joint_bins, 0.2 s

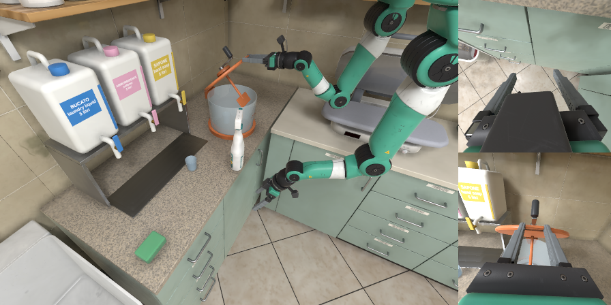R joints -9 5 132 151 57 19, 473 -222 1272, 96 -25 -12, -26 -97 0, 40. L joints 0 -6 78 0 -43 0, 328 200 828, 48 0 -88, 0 -100 0, 80. Torso joints 456. Base. Camera 319 772 1618, 17 -72 -68, -97 -23 1

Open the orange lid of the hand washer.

137 155 111 139 129 118 111 128 128 128 128 128 128 255 128 128 128 128
